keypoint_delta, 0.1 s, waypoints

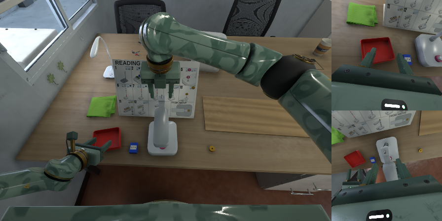R -15 369 340, 0 100 6, 100 0 0, 51. L -271 569 251, 15 64 75, 98 -1 -19, 59. Base. Head 0 54. Camera 680, 0 81 59, 100 0 0

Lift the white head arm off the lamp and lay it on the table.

R501518517511501501489501501 L501500499499501501499500500 B500500500 E501500
